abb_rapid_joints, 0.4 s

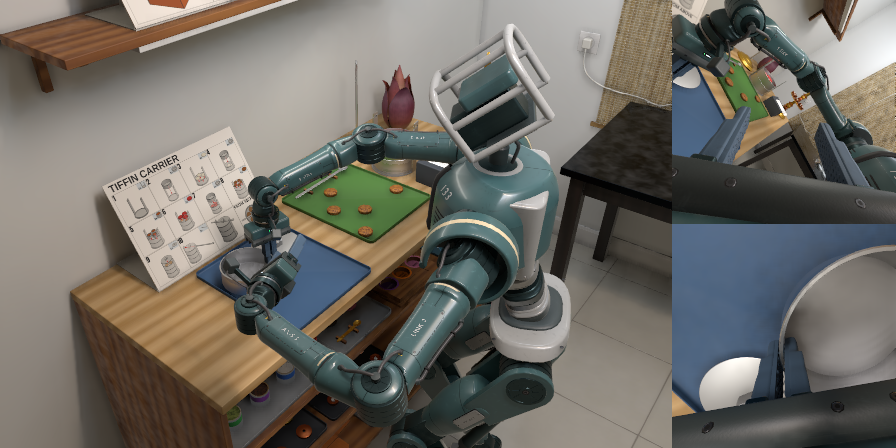R joints 90 0 -106 48 -79 78 -96, 574 -4 41, 0 0 -100, 59 80 0, 4. L joints 50 71 -53 101 -12 62 -44, 429 194 245, 3 -100 0, -70 -2 71, 68. Torso joints 327. Base. Camera -11 1172 1050, 26 -78 -57, -95 -30 -3
T_ROB_R: MoveAbsJ [89.8,-0.4,-105.5,48.0,-79.5,78.3,-96.3], vmax, fine, tool0;
T_ROB_R: g_MoveTo 4.3;
T_ROB_L: MoveAbsJ [49.9,71.1,-53.4,101.5,-12.3,62.2,-44.2], vmax, fine, tool0;
T_ROB_L: g_MoveTo 67.6;
Set_torso [326.9];
Set_base [0.0,0.0,0.0];

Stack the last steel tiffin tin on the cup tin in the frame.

T_ROB_R: MoveAbsJ [91.7,1.9,-105.2,51.5,-79.1,79.2,-92.9], vmax, fine, tool0;
T_ROB_R: g_MoveTo 0.4;
T_ROB_L: MoveAbsJ [49.9,71.1,-53.4,101.6,-12.3,62.1,-44.1], vmax, fine, tool0;
